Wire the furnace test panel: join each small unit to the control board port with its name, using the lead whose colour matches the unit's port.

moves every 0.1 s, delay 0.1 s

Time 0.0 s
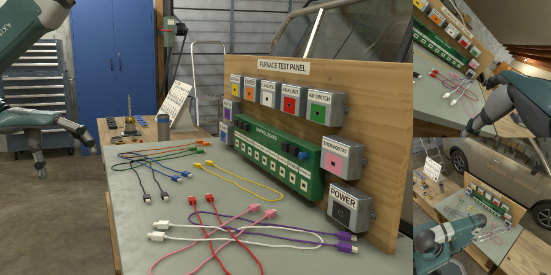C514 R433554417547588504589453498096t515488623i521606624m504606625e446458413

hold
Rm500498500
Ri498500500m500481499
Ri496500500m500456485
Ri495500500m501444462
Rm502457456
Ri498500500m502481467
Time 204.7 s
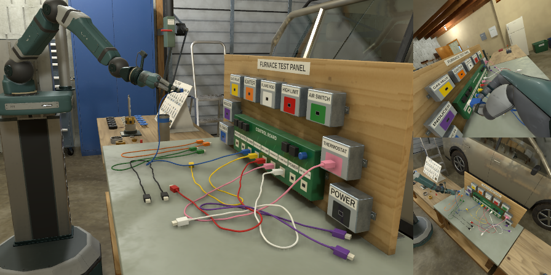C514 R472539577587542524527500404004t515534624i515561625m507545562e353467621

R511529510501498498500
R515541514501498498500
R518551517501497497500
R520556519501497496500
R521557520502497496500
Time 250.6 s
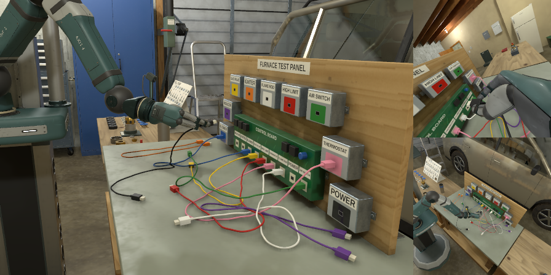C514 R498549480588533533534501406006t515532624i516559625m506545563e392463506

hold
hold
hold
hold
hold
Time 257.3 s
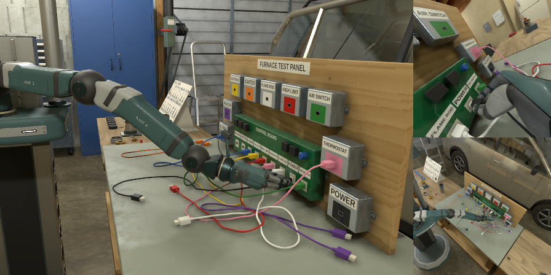C514 R550585473589527537537505407005t515533624i516559626m506545563e419528501

hold
R504499503
R504499504
R504498504
R505499504
R505500505
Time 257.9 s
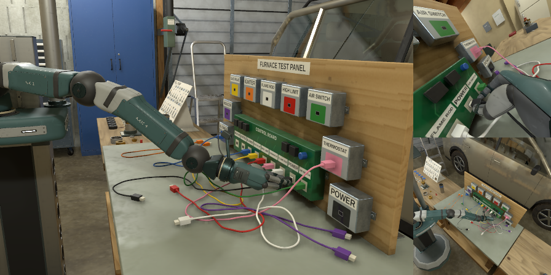C514 R550585473589527537537505407005t515533624i516559625m506545563e419529501

R504499505
hold
R503498505499499500500
R503499506
hold
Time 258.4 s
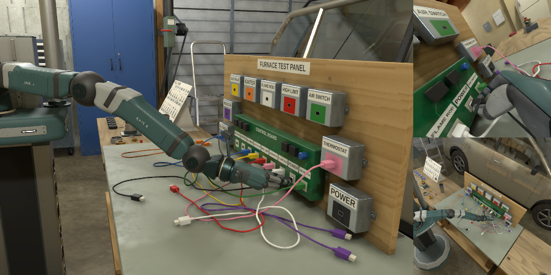C514 R550585473589528537537505407004t515533624i516559625m506545563e419529501

hold
hold
R503498508t506534484i507465481
R502497510t507540478i509459475
R502498510t508541478i510459474
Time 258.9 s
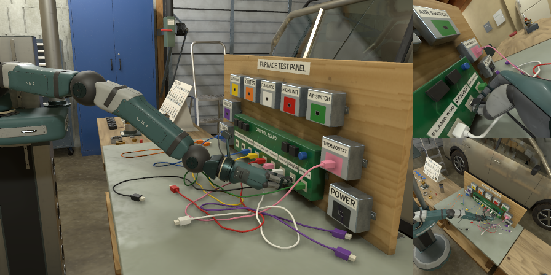C514 R550585474589528537538505407004t515533624i516560625m506545563e419528501

hold
R503499510500499500500t507540478
R505499511
R506499512
R506499513
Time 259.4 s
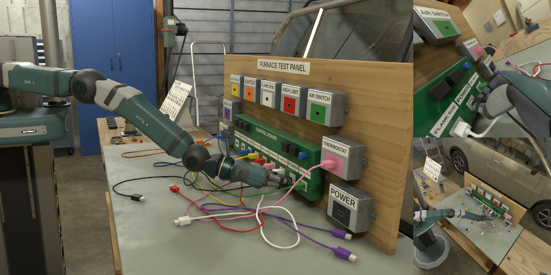C514 R550585474588528538538505408003t515536623i515561626m506545563e419528502

R507500514500498499500t506539477
R508500514
R509500514
R510500514t506536479i510454473
R511500514
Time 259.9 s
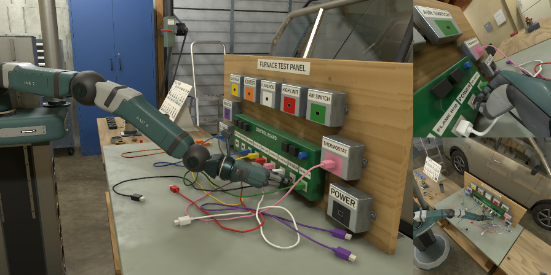C514 R551585475588527538538505408001t514539622i515565626m506545563e419530502

R511500514500498500500
R510501514
R509502514
R509503511
R510502510
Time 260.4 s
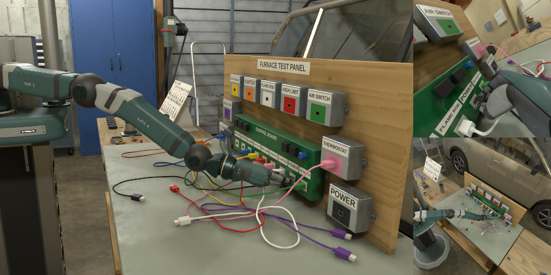C514 R552585476588527538539505408000t513540621i515566626m506545563e419531502

R511501510
R511500511
R510500513
R510500515
R510501515
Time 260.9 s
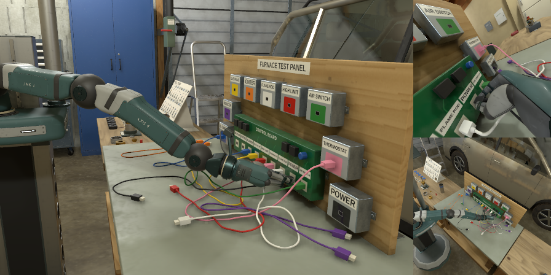C514 R552584476588527538539505408000t513541621i515566626m506545562e419531502

R510503514
R508502511
R505501507500499500500
R502501504500500500500
R500500503
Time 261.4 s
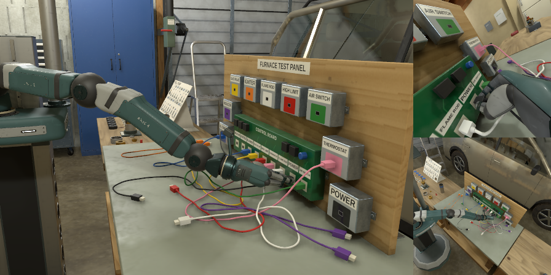C514 R552584476588527538538505408000t513541621i515566626m506545563e419530502

R501500503
R501500503
R501500503
hold
Rt507532482i510454475
R501500502t505523489i507462482m500500502
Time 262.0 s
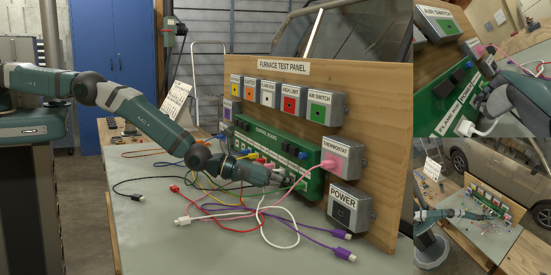C514 R552584476588527538538505408000t513540621i515566626m506545563e419529502

R500499502t503503499i503483495m500498507
R498497501500500500500t502488503i501500499m500497508
R495492502t501486502i499503499m500499509
R487485502t501487502i499504499m500500507
R479481501500501500500i499504500m500501505
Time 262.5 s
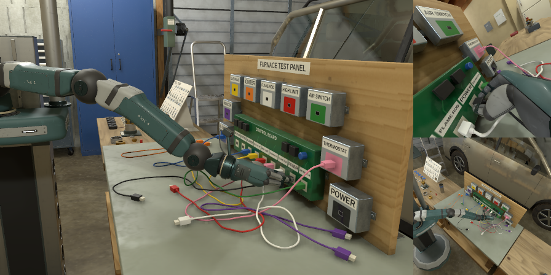C514 R550583476588527538538505408012t515528624i515568626m506543572e419522502

R477482500t500497500i500503500m500501502
R481486501i500501500
R489493502
hold
R500500501
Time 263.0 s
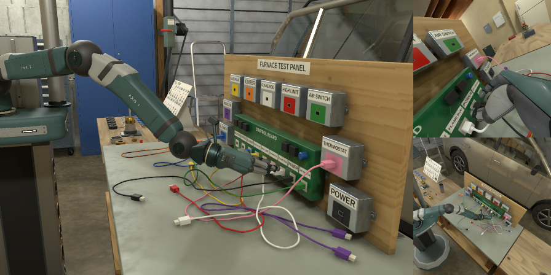C514 R541576476589527537537505407018t515524624i515570625m506544575e417508502

hold
R499499500
R492499497500501500500
R483500494
R469500490500503500500
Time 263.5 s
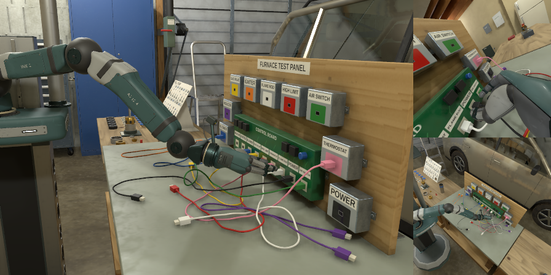C514 R538576475589527536536505407018t515524624i515570625m506544575e416505501

R456500487500504500500
R446500484500505500500
R442500484500505500500
R444500492500504501500
R450500505
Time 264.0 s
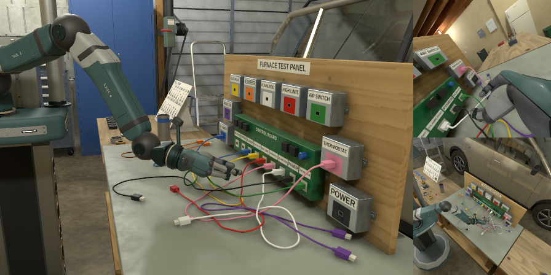C514 R511576467592528529529505404018t515524624i515570625m506544575e409489497

R460501523499498502500
R469502539498495503500
R476502552498492504500
R480502560497490504500
R482502564497489504500
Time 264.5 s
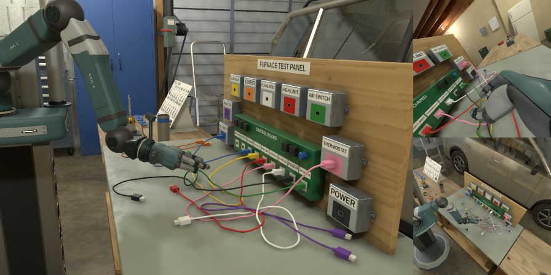C514 R494577488587534536537503407018t515524624i515570625m506544575e406479504

R482502564497488503500
R482502565497488503500
R481502565497487504500
R482502564497487504500
R482502564497486503500
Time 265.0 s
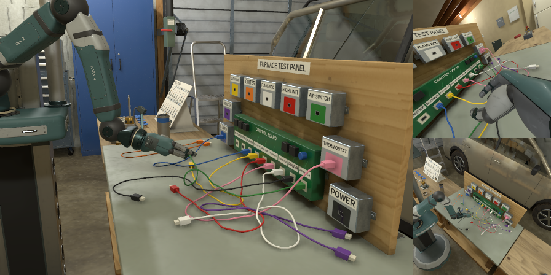C514 R484578520575541552556501417018t515524624i515570625m506544575e404474518

R482501564497486503500
R481502565497486503500
R481502564497485503500
R484502563497485502500
R493505558497487502500
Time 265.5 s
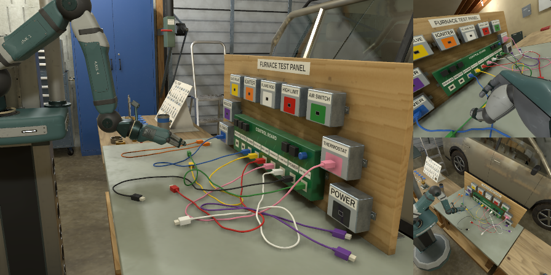C514 R474579552558548566575500434018t515524624i515570625m506544575e402471533

R504509550497489502500
R517514539498492501500
R526515528
R524513517500498500500
R517508508
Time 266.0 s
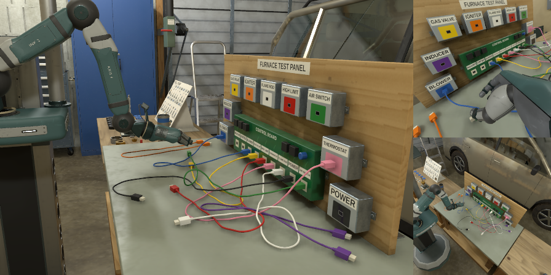C514 R482586571549551571582499443018t515524624i515570625m506544575e405478542

R509504503
R505502501
hold
hold
hold
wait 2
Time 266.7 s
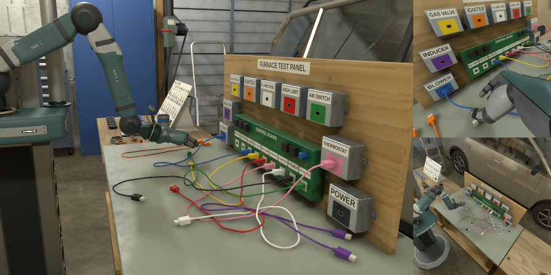C514 R485587572549551571583499444018t515524624i515570625m506544575e407480542

R498493499498499502500
R494485499495498504500
R483478496488495509500
R471475494480490515500
R461478492473485521500
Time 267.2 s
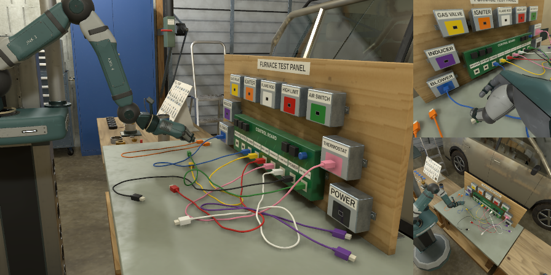C514 R480581570540564566585500448018t515524624i515570625m506544575e401472541

R457484491471481525500
R464489493477482522500
R475493496485486515500
R488497498492492508500
R496500500
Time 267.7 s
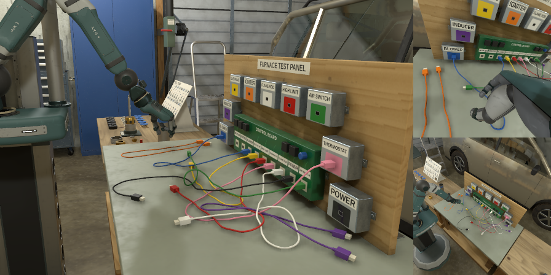C514 R461576565498592540595515471018t515524624i515570625m506544575e382454536

hold
hold
B501500500
B509500500
B522500500
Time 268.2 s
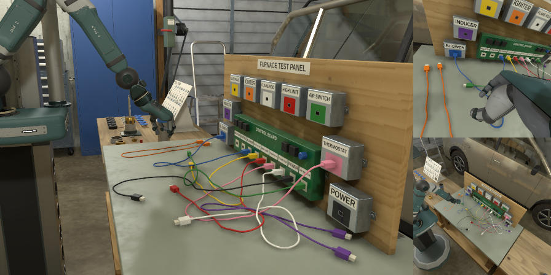C514 R461576565497592540595515471018t515524624i515570625m506544575e382454536

B530500500
B527500500
B514500500
hold
hold
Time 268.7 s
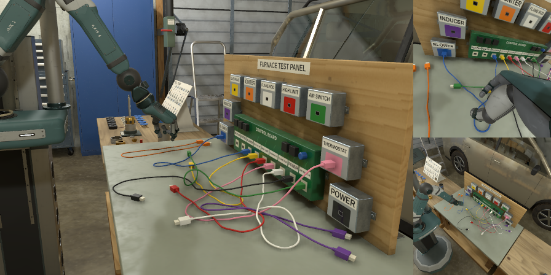C514 R464576555497592540595515471018t515524624i515570625m506544575e386454526

hold
hold
hold
hold
R507500503497497503500
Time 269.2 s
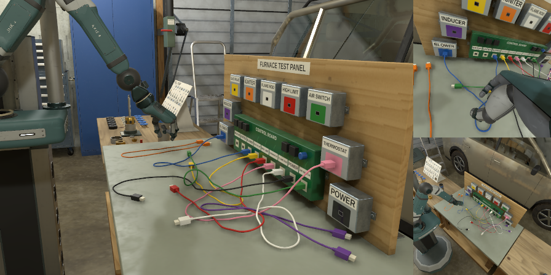C514 R464576555497592540595515471018t515524624i515570625m506544575e386454526

R516501506494493507500
R529504511490487512500
R538505515487483516500
R542507517487480519500
R542509517488479519500
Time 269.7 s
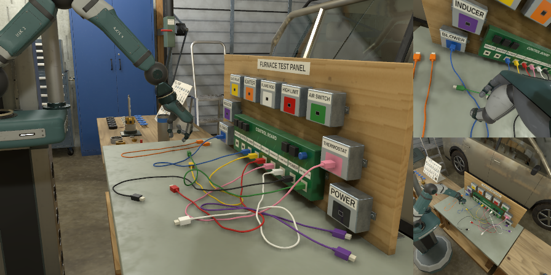C514 R478578561468593519594534490018t515524624i515570625m506544575e400467531

R539511516490480518500
R534514514493483515500
R525515510495488511500
R513513506498493506500
R505508502
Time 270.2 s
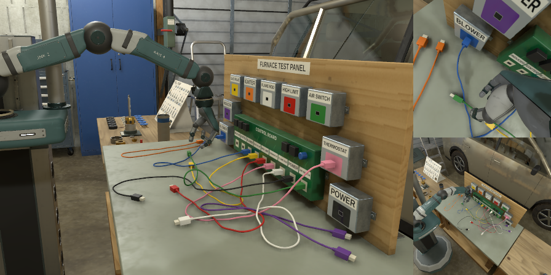C514 R492585566444583496582556508018t515524624i515570625m506544575e417498537

R502504501500499500500
R501502500
R501501500
hold
hold
